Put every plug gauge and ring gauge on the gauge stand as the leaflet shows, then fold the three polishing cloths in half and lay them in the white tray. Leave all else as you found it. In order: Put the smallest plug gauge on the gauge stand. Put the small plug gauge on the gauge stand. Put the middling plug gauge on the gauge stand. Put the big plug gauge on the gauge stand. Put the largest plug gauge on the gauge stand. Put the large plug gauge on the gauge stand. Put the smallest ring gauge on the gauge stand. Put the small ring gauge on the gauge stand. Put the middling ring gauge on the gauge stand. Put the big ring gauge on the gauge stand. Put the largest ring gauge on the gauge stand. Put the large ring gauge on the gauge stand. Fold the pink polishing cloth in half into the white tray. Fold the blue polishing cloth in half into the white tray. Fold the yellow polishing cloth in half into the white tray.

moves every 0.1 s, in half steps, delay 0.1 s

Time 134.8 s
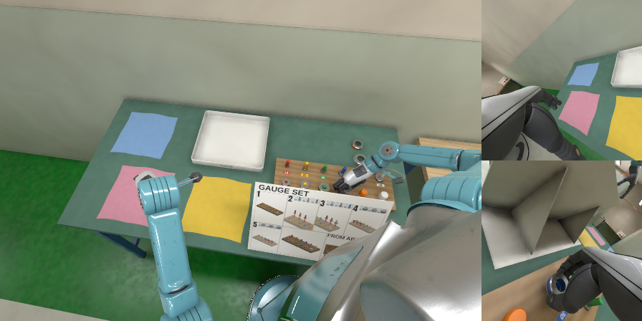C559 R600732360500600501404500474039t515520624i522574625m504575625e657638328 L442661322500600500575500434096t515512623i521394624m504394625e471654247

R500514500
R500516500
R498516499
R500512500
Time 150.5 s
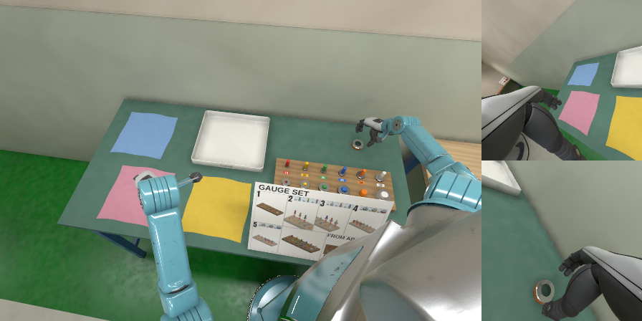C559 R630729420501600500474501597066t515506624i521587625m504587625e640659330 L442661322500600500575500434096t515512623i521394624m504394625e471653247

R498544508
R499546502
R500546500
R500542500
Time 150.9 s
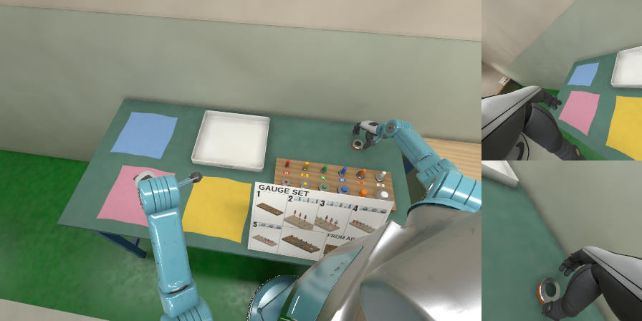C559 R630737421500600500475500597066t515506624i521587625m504587625e635661333 L442661322500600500575500434096t515512623i521394624m504394625e471654247

R500532500
R501522498
R500512500
hold
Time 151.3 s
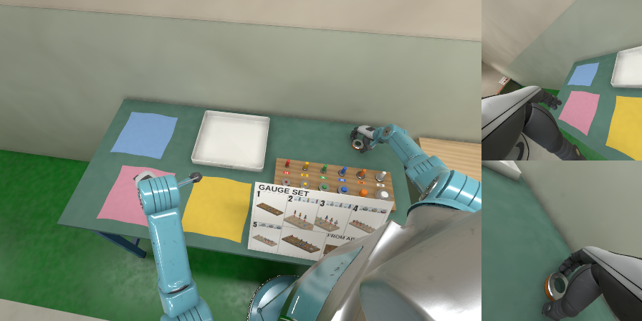C559 R630745421500600500474500597066t515506624i521587625m504587625e629662337 L442661322500600500575500434096t515512623i521394624m504394625e471654247

hold
hold
Rt500505500i500495500m500495500
hold
Rt500505500i500495500m500495500
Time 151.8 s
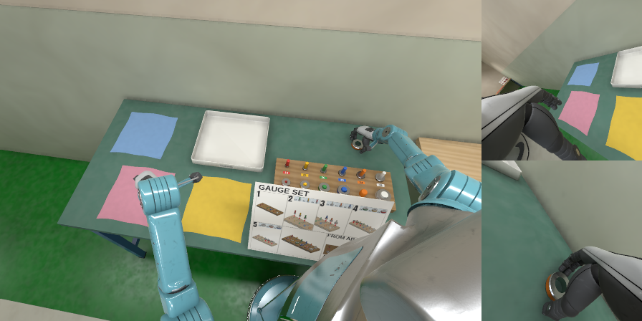C559 R630745421501600500474500597059t515509624i521584625m504584625e629662337 L442661322500600500575500434096t515512623i521394624m504394625e471654247

Rt500505500i500495500m500495500
Rt500504500i500495500m500495500
Rt500504500i500495500m500495500
Rt500504500i500495500m500499500
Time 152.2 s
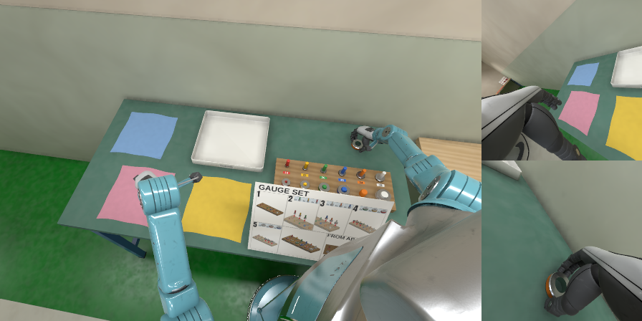C559 R630745421501600500474500597049t515514624i521578625m504579626e629662337 L442661322500600500575500434096t515512623i521394624m504394625e471654247

Rt500504500i500495500
Rt500499500i499500500m500501500
Rt500506499i500496499m500496499
Rt501514498i500491499m500494499
R501500498t501520496i500487497m500492498
hold
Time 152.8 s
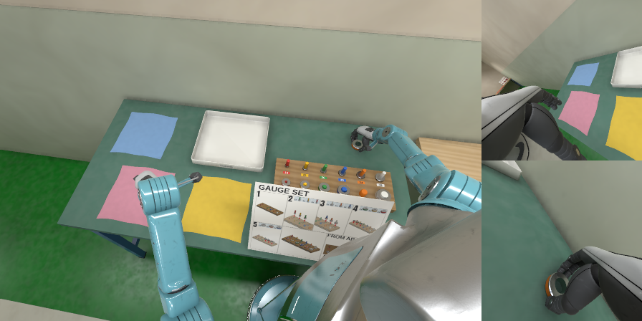C559 R630745421501600500474500597044t515517624i522575625m504577625e629662336 L442661322500600500575500434096t515512623i521394624m504394625e471654247

Rt501520496i499486497m501492498
Ri499487498
hold
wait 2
R502482501
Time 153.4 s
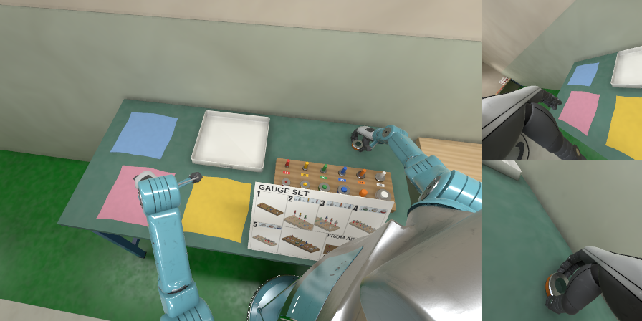C559 R630745421501600500474500597044t515517624i522575625m504577625e629662336 L442661322500600500575500434096t515512623i521394624m504394625e471654247

R502462501
R500442500
R497430497
R496430489501496503500
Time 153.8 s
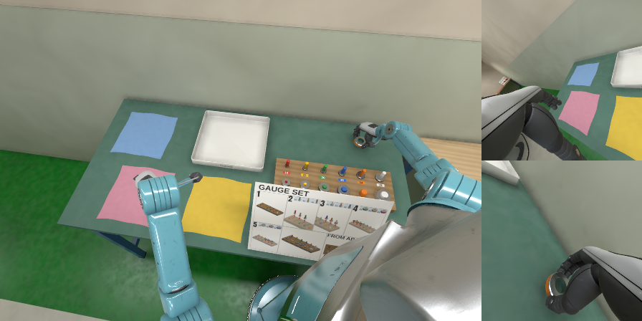C559 R630734421501600500474500597044t515517624i522575625m504577625e638660331 L442661322500600500575500434096t515512623i521394624m504394625e471653247

R497442479501490503500
R496460471500480500500
R494474471500470500500
R495482469500464500500
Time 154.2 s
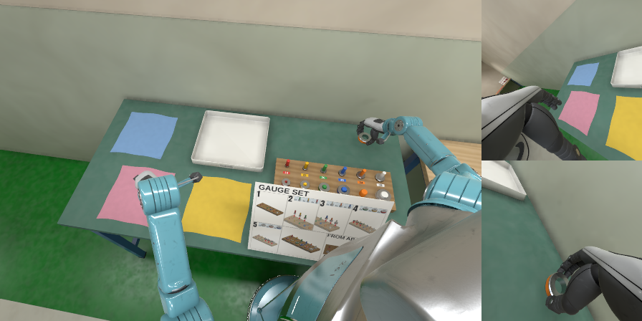C559 R629725415500600500461500592044t515517624i522575625m504577625e646656326 L442661322500600500575500434096t515512623i521394624m504394625e471653247

R494486466500462500500
R493490462500462500500
R493492459499464502500
R493492457499464502500
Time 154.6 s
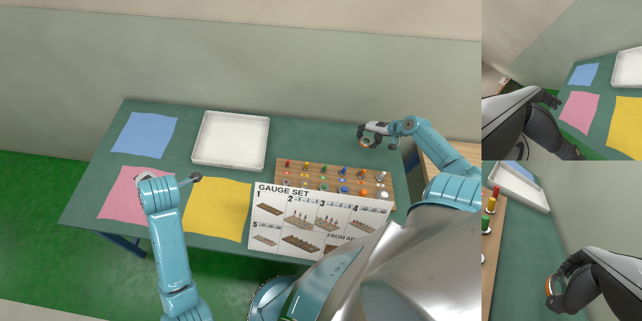C559 R628723408500600501440500580044t515517624i522575625m504577625e649654323 L442661322500600500575500434096t515512623i521394624m504394625e471654247

R493492459500464500500
R493492459500464500500
R491492458500462500500
R493492457500462500500
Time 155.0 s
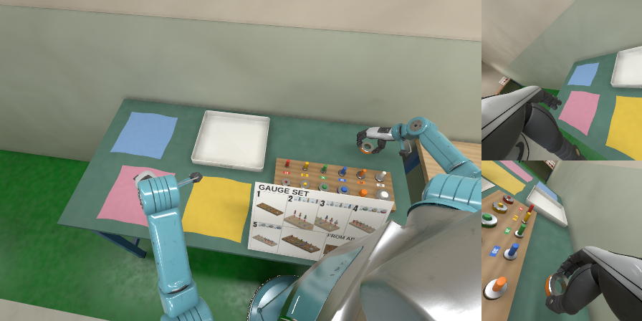C559 R626721398500600501419499558044t515517624i522575625m504577625e652653318 L442661322500600500575500434096t515512623i521394624m504394625e471654247

R493492457498464499500
R492494456497464501500
R491496458499464502500t502520496
R492498455500464500500
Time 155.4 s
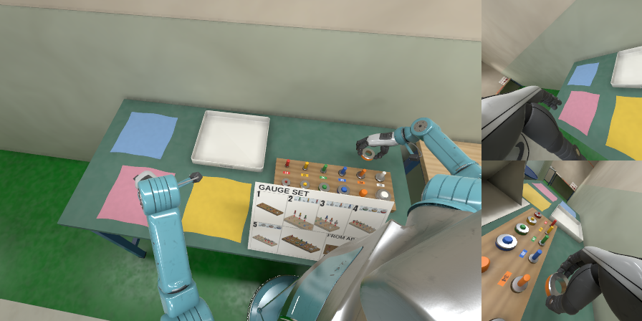C559 R624720389499600501406499534044t515517624i522575625m504577625e653652316 L442661322500600500575500434096t515512623i521394624m504394625e471654247

R491498452500464500500e513488491
R492498450500464500500
R490498451500462500500
R490500451498464499500
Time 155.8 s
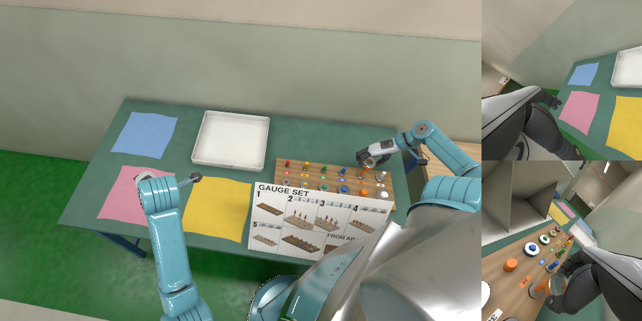C559 R622720379499600501400499508043t516517624i522575625m504577625e656650314 L442661322500600500575500434096t515512623i521394624m504394625e471654247

R492502450498464499500
R492502450500464500500
R490504449500464500500
R490510445500466500500
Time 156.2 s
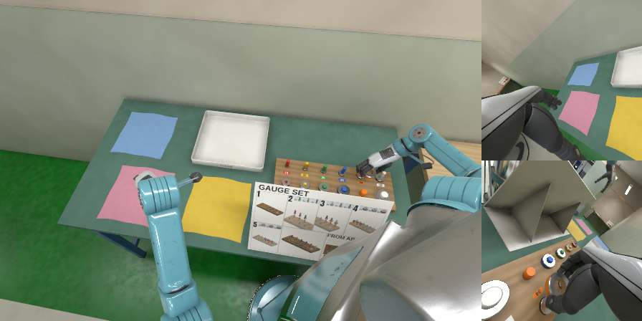C559 R620720368500600501402500481043t516517624i522575625m504577625e657649311 L442661322500600500575500434096t515512623i521394624m504394625e471654247

R491518443500472500500
R495530449498480499500
R496536461498488499500
R497534479499494502500
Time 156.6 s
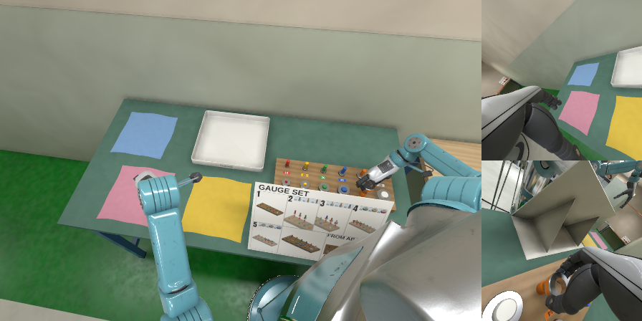C559 R619726358500600500406500466043t516517624i522575625m504577625e657650307 L442661322500600500575500434096t515512623i521394624m504394625e471654247

R499526493
R500514500
hold
hold
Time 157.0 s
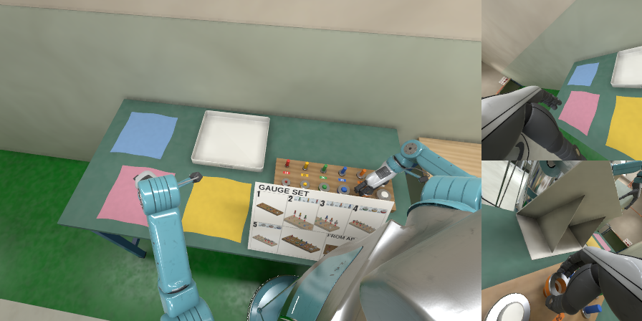C559 R619730357499600500406499465043t516517624i522575625m504577625e656652307 L442661322500600500575500434096t515512623i521394624m504394625e471654247

hold
R500500500501500498500
R501502498
R501504498
R500506500
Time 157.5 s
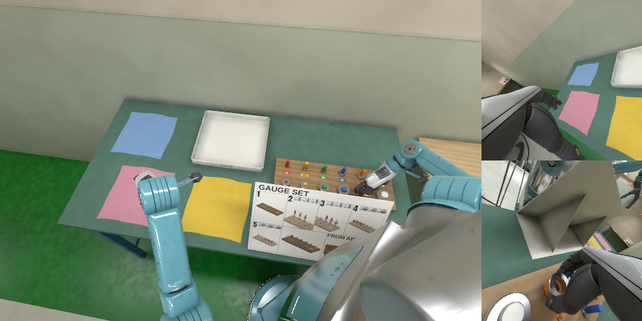C559 R619731356500600501407500465043t516517624i522575625m504577625e656652307 L442661322500600500575500434096t515512623i521394624m504394625e471654247

R499508502
R500510500
R501512498
R500514500
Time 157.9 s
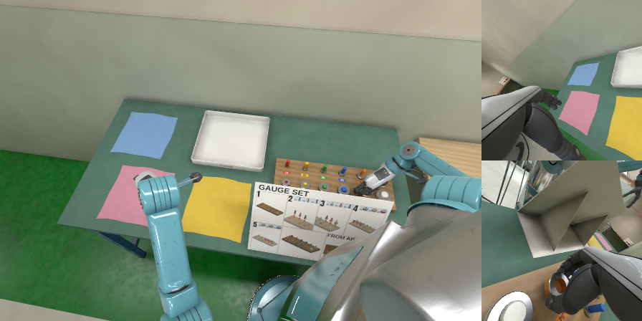C559 R619733356500600501406500465043t516517624i522575625m504577625e655653308 L442661322500600500575500434096t515512623i521394624m504394625e471654247

R500516500
R500516500
R500512500
R500506500
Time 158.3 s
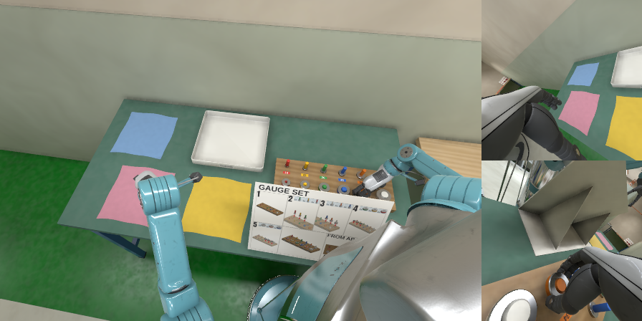C559 R619736357500600501406500465043t516517624i522575625m504577625e654655308 L442661322500600500575500434096t515512623i521394624m504394625e471654247

R500502500
R500502500
hold
hold
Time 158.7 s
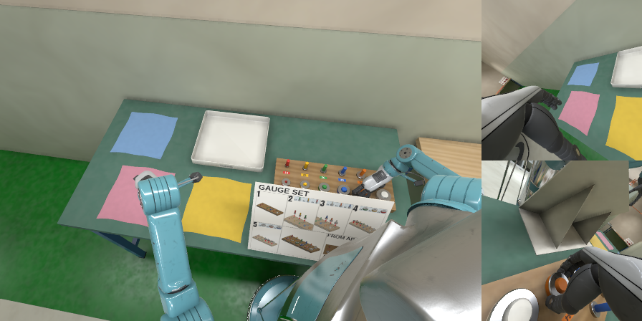C559 R619737357500600501406500465043t516517624i522575625m504577625e654655308 L442661322500600500575500434096t515512623i521394624m504394625e471654247

hold
R500500500t501510499i499493499m500496500
Rt500501500i500499500m500499500
Rt500499500i500501500m500501500
Rt500499500i500502500m500502500
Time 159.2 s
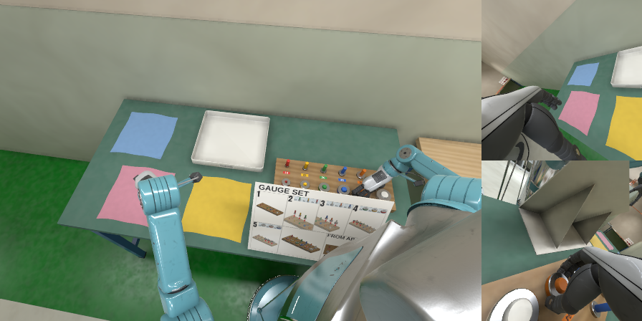C559 R619737357500600501406500465046t516516624i522576625m504578626e653655308 L442661322500600500575500434096t515512623i521394624m504394625e471654247

Rt500498500i500502500m500502500
Rt500498500i500503500m500503500
Rt500494500i500507500m500506500
Rm500505500
hold
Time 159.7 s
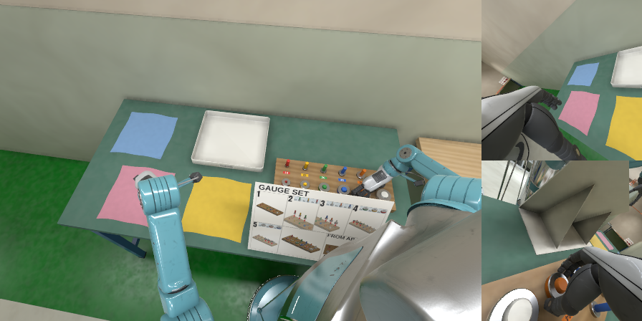C559 R619737357500600501406500465058t516511624i522583626m504584626e654655308 L442661322500600500575500434096t515512623i521394624m504394625e471654247

hold
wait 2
R500484500 L501500498t500495501i500505501m500506500
R500464500 L504502495t500489501i500511501m500511500e491500491
R500448500 L505502494500502500500t500489501i500512501m500512500e486498487
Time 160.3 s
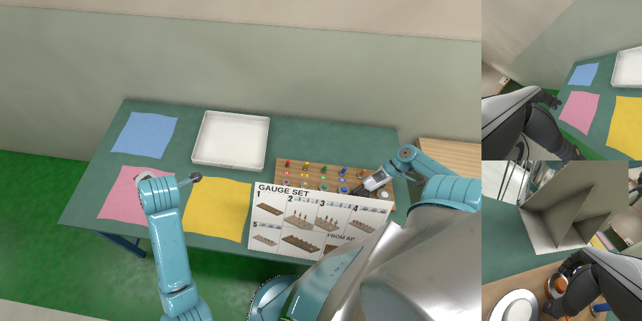C559 R619735357500600501406500465060t516509624i522584625m504584625e655654308 L443661322500600500575500434096t515509624i521398625m504397625e471654246

R500440500 L506502492t500487500i500512500m500512500e486498487
R497436503 L506502492t500488500i500511500m500512500e489500486
R493440506 L506502492t500488500i500511500m500512500e491500487
R494462504e501500494 L504502495500502500500t500487500i500511500m500512500
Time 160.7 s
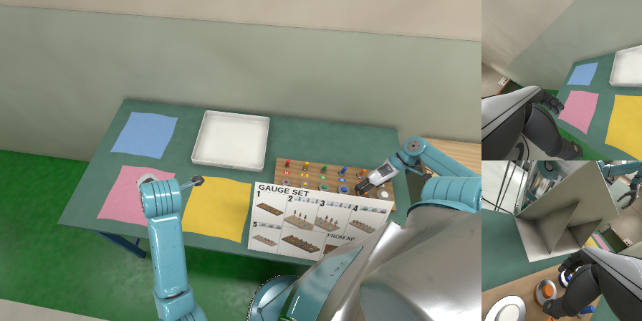C559 R619722357500600501406500465060t516509624i522584625m504584625e659648306 L444661320500600500574500433065t515493624i521414626m504413625e468653243

R497486501e483532483 Lt500494500i500507500m500507500
Re470548479 L500500500t500492499i500505499m500503499
R499496502t500504500i500497500m500497500e468546483 Lt500501500i500502500m500502500
R490470508498506499500t500506500i500492500m500495500e482524492 L502500496t500497500i500503500m500504500
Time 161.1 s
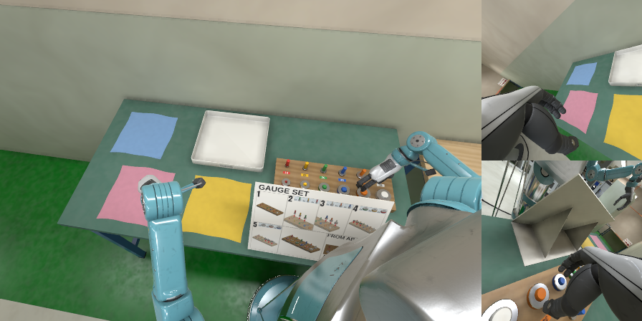C559 R618718357500600501406500465060t516509624i522584625m504584625e654656302 L444661320500600500574500432045t515483624i521423625m504422625e468654243

R478442514498514499500i500495500m500495500 L506502492t500492500i500506500m500503500e490500489
R467424520500518500500t499505500i500495500m500495500 L510502489500502500500t502477495i500515497m500507498e486498483
R460418525500520500500t499504500i500496500m500495500 L509504486t500498500i500502500m500501500e486500483
R454414527500520500500t500504500m500495500 L510504487501502498500t499506501i500496501e489502482
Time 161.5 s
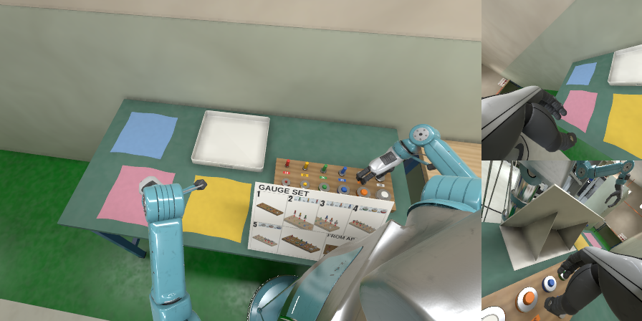C559 R613706361500600500403500474047t515515624i522578626m504578626e654655304 L446662318499600500573500432025t516470622i521433624m504427624e466654240

R452416528500520500500t500501500i500499500m500499500 L511504485501504498500e489502482
R447420524499520502500t501507499i499495499m500497499 L511504485e489500482
R440424521499522502500t500501500i500498500m500499500 L512506484500502500500t500502500e491502482
R432430515499522502500t500507499i500494499m500496499 L512504484500502500500i500499500e494504484
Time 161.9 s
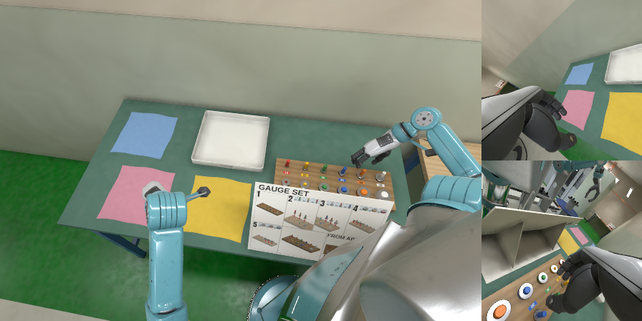C559 R602688366500600500401500489038t515520624i521573625m504574625e654654311 L448663315500600500572500430039t515480624i521426626m504426625e463654236

R424438511500520500500t500498500i500502500m500501500 L513504482498504499500
R418446506500520500500m500501500 L513504482
R413454502499520502500 L513506482500504500500
R409462496499520502500 L513506482
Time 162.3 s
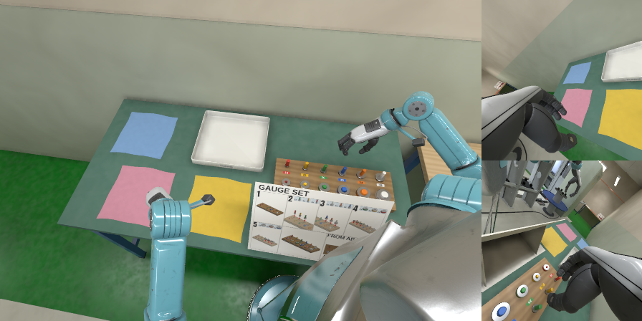C559 R585675368501600500400501504039t515520624i521574625m504574625e652652322 L451664311500600500570500429040t515480624i521426626m504426625e463656232

R408468490499520502500 L512504484500504500500
R404474489499518502500 L514504484
R403478486500518500500 L511504485500502500500
R402480483500518500500 L511504485500502500500
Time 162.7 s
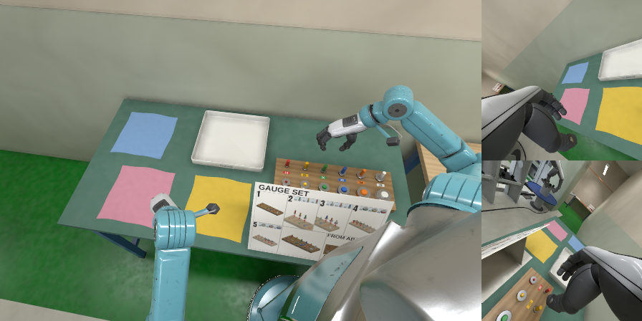C559 R565669366501600500402501518040t515519624i521574625m504574625e646646336 L454665307500600500568500427040t515480624i521426626m504426625e464658229

R403482481501516503500 L510504487500504500500
R414488480501514503500 L510504489
R425492481499514502500e448466560 L507502490
R430494481499514502500e434500547 L506502492
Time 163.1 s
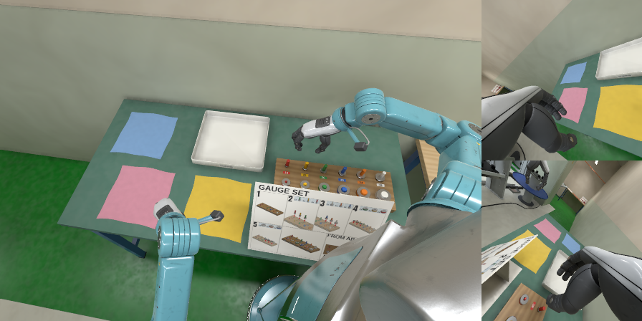C559 R546665362501600500404501529040t515519624i521574625m504574625e637635352 L456665305499600500567501426040t515480624i521426626m504426625e464659227

R422496477499514502500 L506504492498502499500
R413498469499514502500 L507504490
R407498463499512502500 L507502490501502498500
R407500459502512501500 L506502492
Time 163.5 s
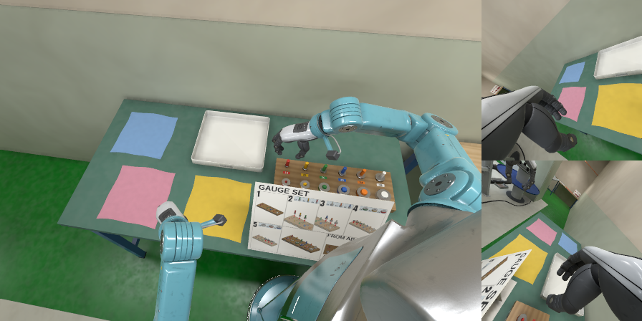C559 R529665357500600499408501539040t515519624i521574625m504574625e614646358 L457666303500600500566500425040t515480624i521426626m504426625e464660225

R408502455502514501500 L505502494500502500500
R411504454500514500500 L505502494
R415506456500512500500 L505502494
R420508459500512500500
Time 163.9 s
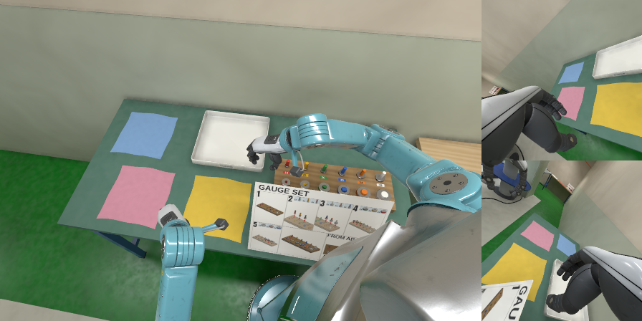C559 R510665347501600499412501548040t515519624i521574625m504574625e588653356 L458666301500600500565500424040t515480624i521426626m504426625e464661224

R430506465499510502500 L502500496500502500500
R445504472501508503500 L502500496
R463502481502506501500
R475502486500504500500 L503500499
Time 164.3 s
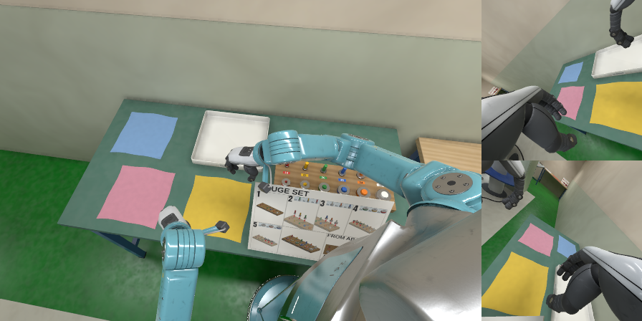C559 R497666341500600500416501554040t515519624i521574625m504574625e576655352 L459667300500600500565500424040t515480624i521426626m504426625e464661224

R484502492 L503500499
R491502496
hold
hold
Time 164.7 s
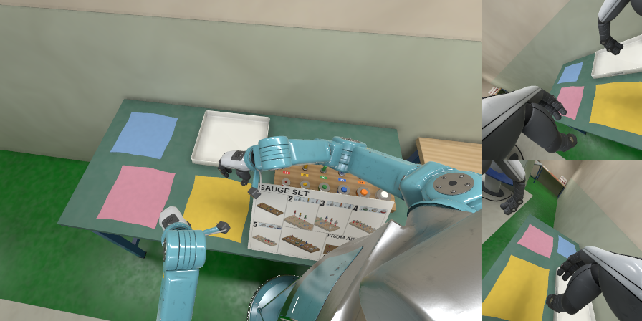C559 R493667339500600500417501555040t515519624i521574625m504574625e572655350 L459667300500600500565500424040t515480624i521426626m504426625e464661224

hold
B501501499
B502505496
R498500499500502500500 B504511491
B507517486
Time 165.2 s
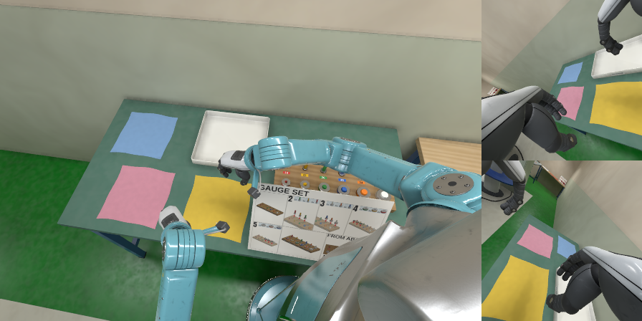C559 R492667339500600499418500557040t515519624i521574625m504574625e571655349 L458667301500600500564500423040t515480624i521426626m504426625e462661224

B509522482
L498502499 B511527479
B514532475
B516537471
